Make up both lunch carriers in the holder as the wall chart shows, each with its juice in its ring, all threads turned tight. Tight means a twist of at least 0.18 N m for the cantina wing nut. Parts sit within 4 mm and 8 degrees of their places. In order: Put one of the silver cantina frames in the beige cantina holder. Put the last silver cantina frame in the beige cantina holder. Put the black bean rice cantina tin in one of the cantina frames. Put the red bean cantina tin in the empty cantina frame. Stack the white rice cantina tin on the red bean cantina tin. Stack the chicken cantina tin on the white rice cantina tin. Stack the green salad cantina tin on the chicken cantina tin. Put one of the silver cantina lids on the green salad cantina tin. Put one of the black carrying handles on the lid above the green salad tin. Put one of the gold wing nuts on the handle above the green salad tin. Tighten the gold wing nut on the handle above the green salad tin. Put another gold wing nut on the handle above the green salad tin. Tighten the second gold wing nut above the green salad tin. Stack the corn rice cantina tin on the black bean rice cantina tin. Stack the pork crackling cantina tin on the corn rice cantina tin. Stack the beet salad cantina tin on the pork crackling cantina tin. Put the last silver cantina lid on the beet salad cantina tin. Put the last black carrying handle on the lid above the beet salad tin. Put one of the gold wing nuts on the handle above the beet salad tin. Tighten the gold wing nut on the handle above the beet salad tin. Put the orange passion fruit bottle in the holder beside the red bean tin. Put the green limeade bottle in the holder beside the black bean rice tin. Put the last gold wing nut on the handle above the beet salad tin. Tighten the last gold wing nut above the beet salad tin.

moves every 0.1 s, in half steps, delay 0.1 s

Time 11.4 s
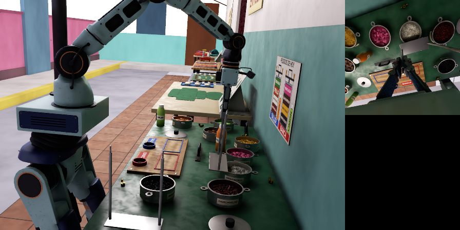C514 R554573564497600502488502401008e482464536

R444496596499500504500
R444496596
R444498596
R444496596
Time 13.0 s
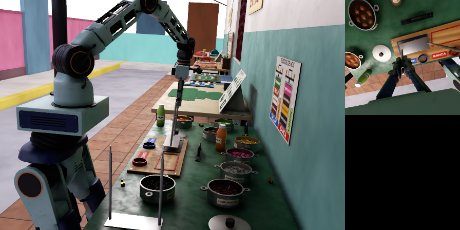C514 R513580635494600502488502401008e471472570

hold
hold
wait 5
R499498506496502493500
R499498514495502488500
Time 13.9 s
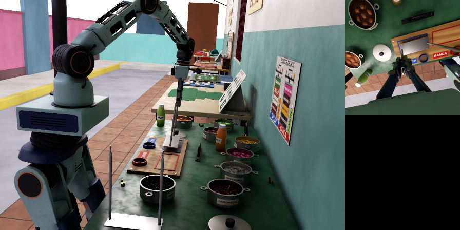C514 R513580635495600502488502401008e470471571

R497498512496502493500
hold
hold
hold
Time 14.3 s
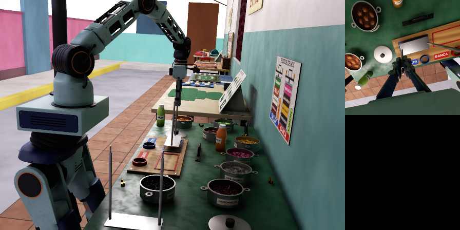C514 R513580637499600500487500401008e468472572

hold
R500498500498500500500
hold
hold
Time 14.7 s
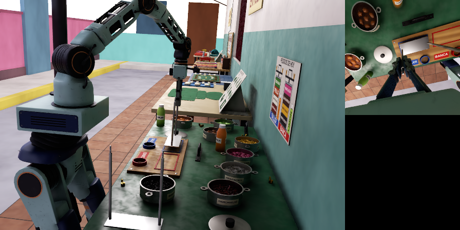C514 R513580637500600500487500401008e468472573

hold
R505510497501500504500
R512518495504500507500
R511520496503500507500
R502514499
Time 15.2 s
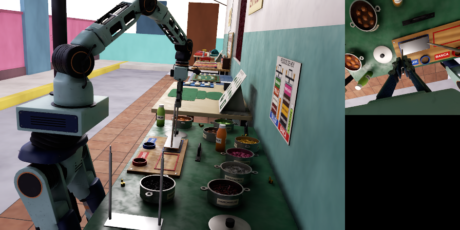C514 R514583637496600502487502401008e472474572

R498508500
R499504496
R499500494
R499500496
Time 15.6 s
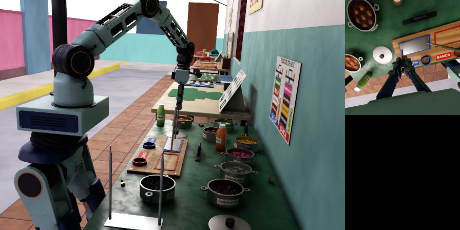C514 R514585636496600502487502401008e472474572

R500502500498500501500
R501504504496500501500
R501506506
R499506506496500499500
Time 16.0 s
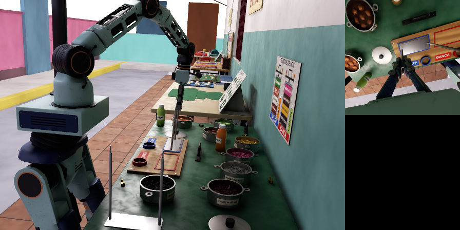C514 R514586637495600500487500401008e472476573

hold
hold
hold
R502502500
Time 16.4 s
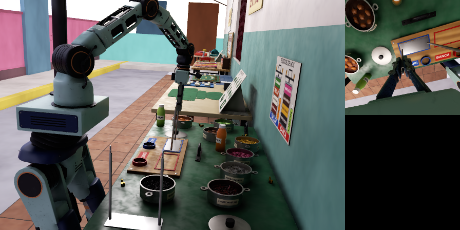C514 R514586637496600499487499401008e472477574

hold
hold
R502498500
R502496500
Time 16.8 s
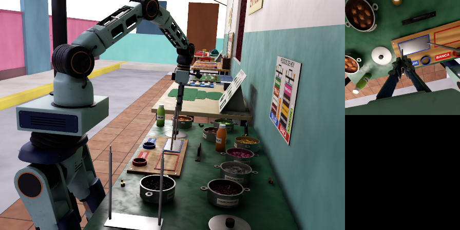C514 R514586637496600499487499401008e472477574

R504496501
R504496499
R500498500499500498500
R492500500497498493500
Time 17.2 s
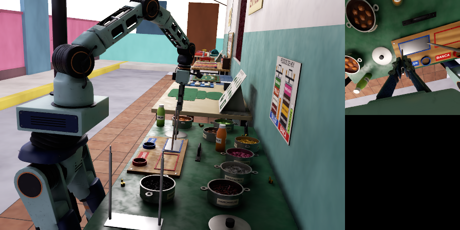C514 R515586637496600500487499401008e472477574

R485502503498498491500
R485504503498500491500
hold
R498502500
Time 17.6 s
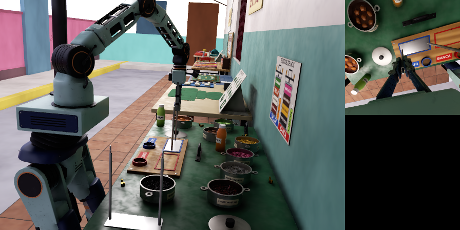C514 R512587638502600499487499401008e468474575

hold
hold
R498502500500500500522
hold
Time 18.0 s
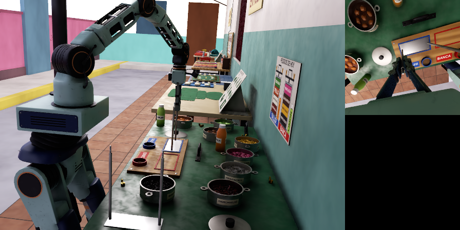C514 R512587638502600499487499401008e468474575

hold
hold
hold
hold
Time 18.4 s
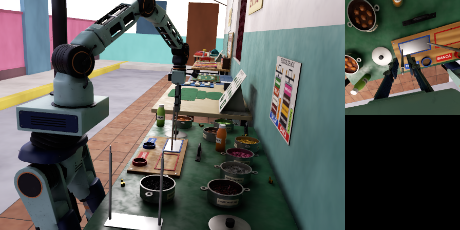C514 R512587638502600499487499401030e468474575

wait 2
R500478500
R500452500502500500500
R500430500501500502500
R502422500
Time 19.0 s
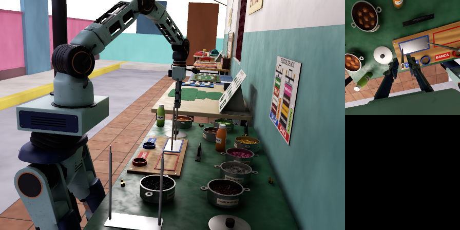C514 R512578638501600500488500401030e467471573

R502426500
R500436500501500502500
R500454500
R502472500
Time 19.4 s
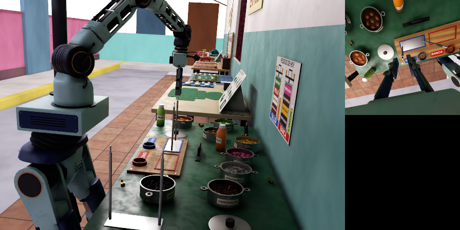C514 R512564637500600501487501401030e465466569

R500488502
hold
hold
hold
hold
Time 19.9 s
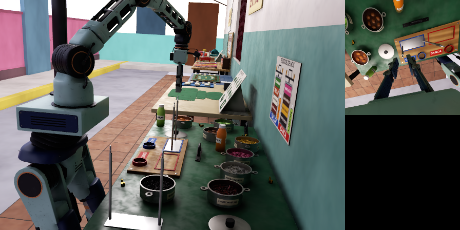C514 R512562638500600500487500401030e465466569

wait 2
R498500475500494500500
R496500446500488500515
R495500417500480500500
R493500402500476500500
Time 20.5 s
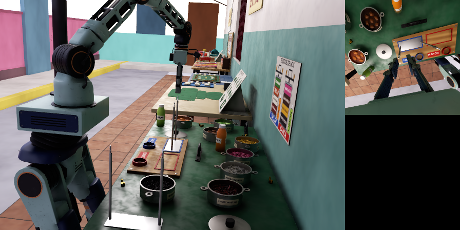C514 R512563627500600500496500400039e463460562

R492502395500474500500
R492502393500474500500
R492502393500474502500
R492502393498474501500
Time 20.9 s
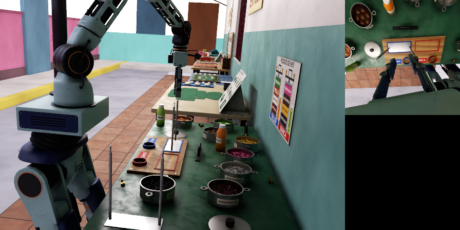C514 R510563607500600501514501401045e459450547

R492502393498474500500
R492502393498474500500
R492502393498474501500
R492502395500474502500
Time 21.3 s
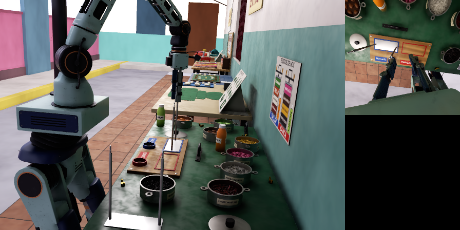C514 R508564583501600501533500406045e452444535

R492502395500474502500
R492502393498474500500
R492504393498472500500
R492504393498472501500
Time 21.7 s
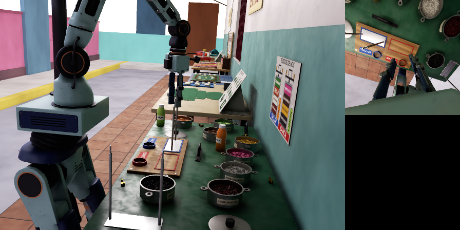C514 R506565557500600501554500416045e445440527

R492502393498474501500
R492502395498474500500
R491502393500474500500
R492502393500474500500
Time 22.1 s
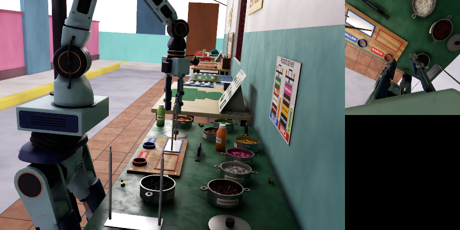C514 R505565537500600501568500426045e439438521

R494504394498474500500
R492504393498472501500
R492502395498472501500
R492502393498474500500
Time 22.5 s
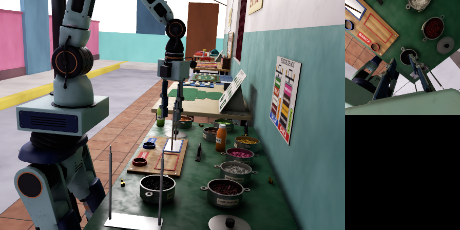C514 R503566513500600501581501441045e438438517

R492504393498474500500
R492504393498472500500
R494504394498472500500
R492502393498474500500
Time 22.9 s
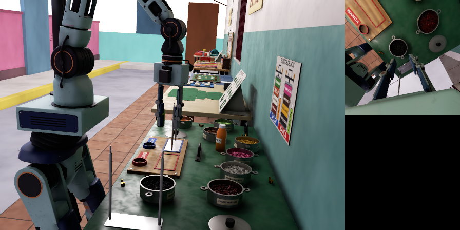C514 R501567490500600501591500459045e440439511

R493502391498474500500
R492504395498474500500
R493504408498476500500
R495502425498480500500
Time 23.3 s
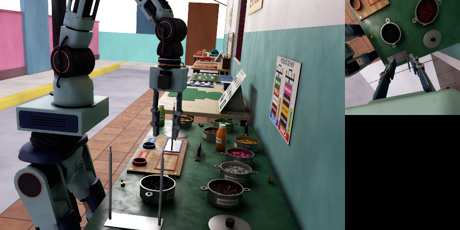C514 R500567467500600501597500477045e445441503

R498502448498488500500
R499502469498494500500
R499500485498496500500
hold
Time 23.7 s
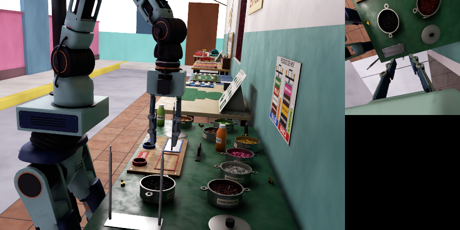C514 R499568457500600501599500486045e447442500

hold
hold
hold
hold
